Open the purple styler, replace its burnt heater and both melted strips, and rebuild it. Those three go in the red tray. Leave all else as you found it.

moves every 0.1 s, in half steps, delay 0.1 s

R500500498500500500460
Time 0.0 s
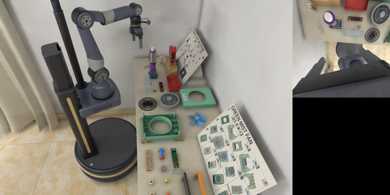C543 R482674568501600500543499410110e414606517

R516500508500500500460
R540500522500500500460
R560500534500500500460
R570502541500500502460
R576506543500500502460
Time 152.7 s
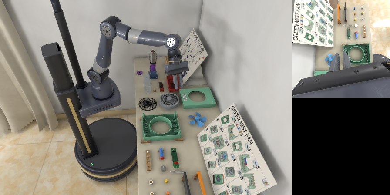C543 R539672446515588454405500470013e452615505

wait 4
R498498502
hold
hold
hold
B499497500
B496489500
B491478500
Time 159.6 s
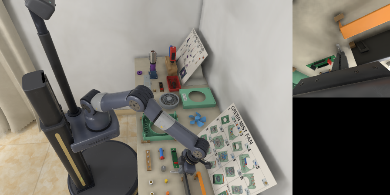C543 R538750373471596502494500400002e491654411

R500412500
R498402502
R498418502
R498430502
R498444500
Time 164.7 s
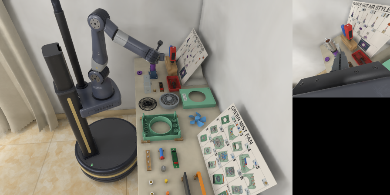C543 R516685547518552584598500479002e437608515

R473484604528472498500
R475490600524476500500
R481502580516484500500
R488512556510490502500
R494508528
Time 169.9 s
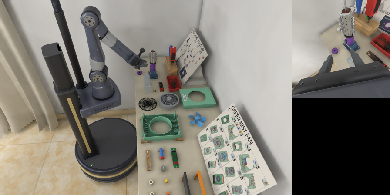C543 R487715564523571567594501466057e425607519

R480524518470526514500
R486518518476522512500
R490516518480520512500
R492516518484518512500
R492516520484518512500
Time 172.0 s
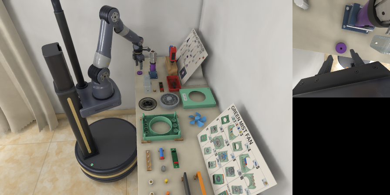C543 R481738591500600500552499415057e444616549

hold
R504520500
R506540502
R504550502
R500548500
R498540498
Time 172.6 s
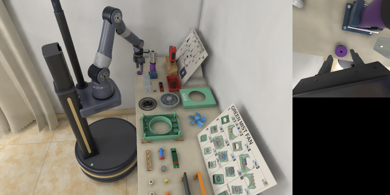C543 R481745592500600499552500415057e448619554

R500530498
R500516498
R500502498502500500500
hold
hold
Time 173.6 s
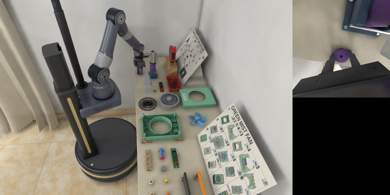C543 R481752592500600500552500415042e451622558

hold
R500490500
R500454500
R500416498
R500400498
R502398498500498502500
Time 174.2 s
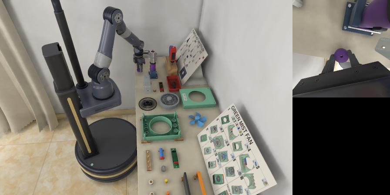C543 R481743592500600500552500415042e447617552

R504398498
R508400498500498500500
R514402498500496500500
R520402498
R526402496500498500500
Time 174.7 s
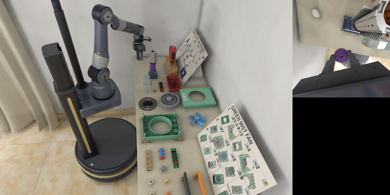C543 R483714592500600501554501416042e435610538

R532402496500496500500
R540406496
R550414494498498500500
R562424493498496500500
R574438493500496500500
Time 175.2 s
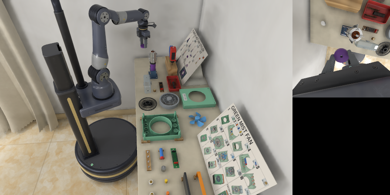C543 R493688591500600500556500417042e434609534

R582464491
R582492491
R564522493
R540544494
R518544496500498498500
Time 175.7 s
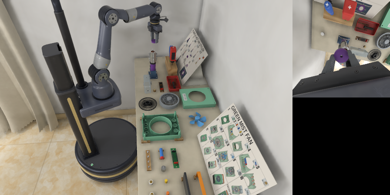C543 R513681589499600500557501418042e446613539

R506534498
R500518498
hold
hold
hold
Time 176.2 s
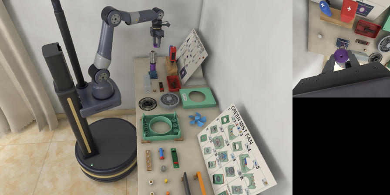C543 R516689589500600500558500419042e448614540

R486500490
R472500480
R466498476
R470500478
R482508486
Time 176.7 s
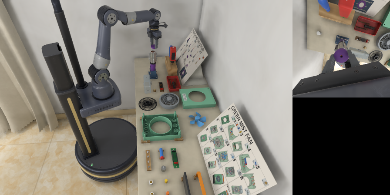C543 R510689585500600500558500419042e443612537

R494518494
R500524498
R500528498
R500524498
R500518498
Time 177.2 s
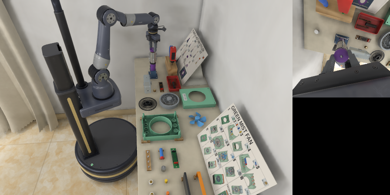C543 R509695584500600500558500419042e443612537

R500510498
hold
hold
R498498498500500500515
hold
hold
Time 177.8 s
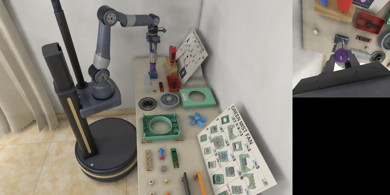C543 R509697584500600500558500419044e443612537

hold
R500494500
R500468500
R500440500
R498438512500496500500
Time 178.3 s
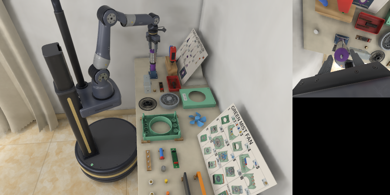C543 R509694584500600500558500419057e443612537

R498456532500490500500
R500484558500480500500
R501508580500472500500
R501530588500462502500
R501546586502454502500
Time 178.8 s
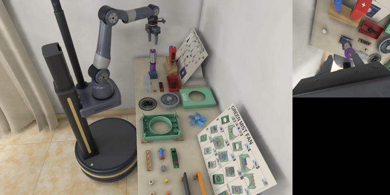C543 R509686596500600500569500428057e445614542

R501560578502450500500
R499570572502444498500
R501576564502444500500
R500580556502444500500
R500588546502446500500
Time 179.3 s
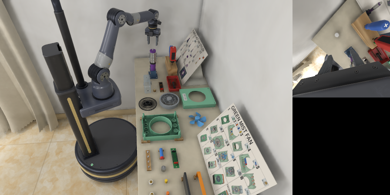C543 R509703618499600499595500469057e454623558

R500590536502452500500
R500596528502456500500
R500592518502464498500
R498584510502474498500
R498562504502486500500
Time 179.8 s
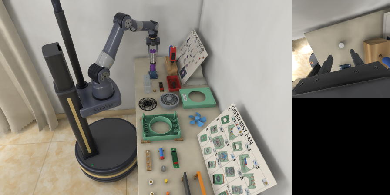C543 R509729628499600499599501514057e460634570

R498532498
R500508496
R500496498500500498500
hold
hold
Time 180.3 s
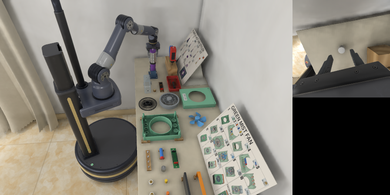C543 R509738629500600500598500520057e462638572

R500520498500500500480
R500542498
R502550498
R502548498
R500538498
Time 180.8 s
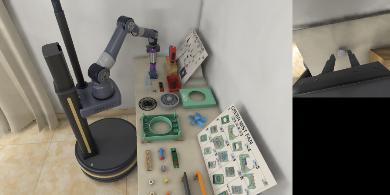C543 R509745629500600499598500520037e464641574

R498526496
hold
R500502498
hold
hold
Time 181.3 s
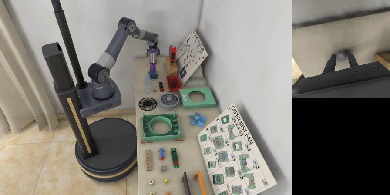C543 R510752629500600499598500520037e465644576

R498498498502500500485
hold
R500498498500500500500
hold
R500490498
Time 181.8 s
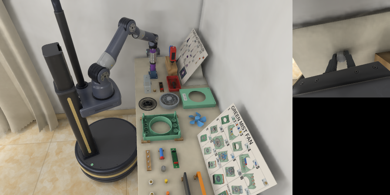C543 R510752629500600500598500520027e465644576

R500454498
R500414496
R498392488500492500500
R498390480500482500500
R498392466500474500500
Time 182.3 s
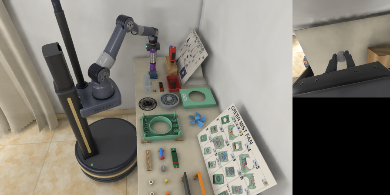C543 R510737628500600500597500523027e462637571

R498398454500468502500
R500402446500462502500
R500406440500458500500
R497408432500456500500
R495412426500454500500
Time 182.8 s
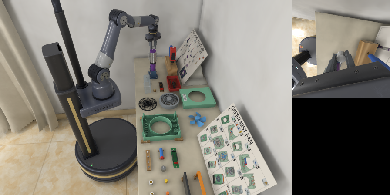C543 R510709616500600500585500553027e454623557

R497420424500456500500
R499422418498460500500
R499430414498466500500
R497444414500472500500
R497476430500482500500
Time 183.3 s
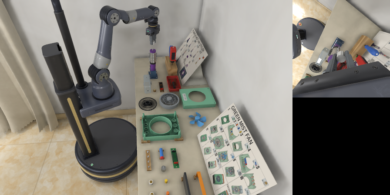C543 R509687594500600499558500581027e445613541

R498508456500490500500
R500526478
R500528492
R500516498
R500504500
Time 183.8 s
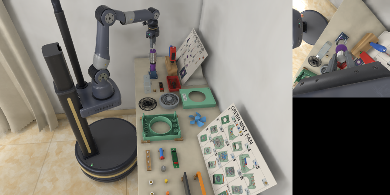C543 R509688583500600500550500587027e441611536

hold
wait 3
R498502498
R498506498
R498510498
R500510498
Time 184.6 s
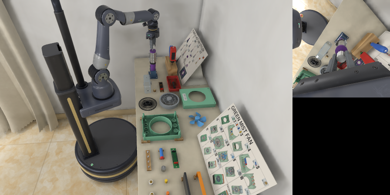C543 R509689583500600500550500587027e441611536

R500510498
R500510498
R498510498
R498512498
R500514498
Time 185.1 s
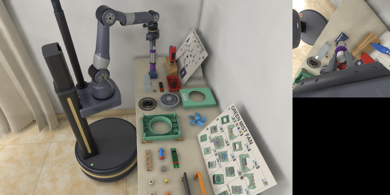C543 R509691584500600500550500587027e442611536

R500506498
hold
hold
R500500496500546500500
R500500496498590500500
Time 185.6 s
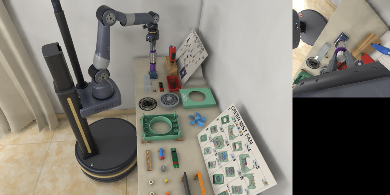C543 R508693584500600500550500587027e442611536

R500500496498604500500
R500500496498606500500
R498500496498608500500
R498500496500608500500
R498500496500606502500
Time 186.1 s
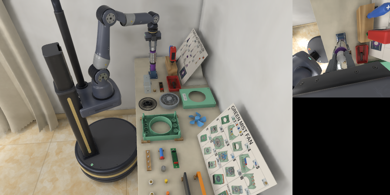C543 R509693584500600500600500510027e442611536

R498500496498608502500
R498500496498606502500
R498500496500610502500
R498500496500608500500
R498500496500606500500
